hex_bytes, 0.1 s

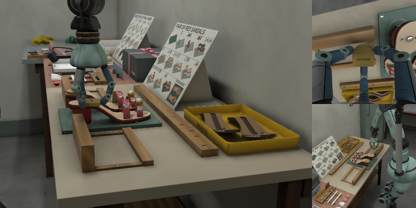R -168 268 1002, 1 100 -1, 41 1 91, 48, tips 0 -33 146, 27 15 146, -28 16 146. Base. Camera 377, 0 27 96, 100 -1 0

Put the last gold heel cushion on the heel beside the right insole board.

8CA8C88067EB7EF788C3A800800800800800800800800800800800800
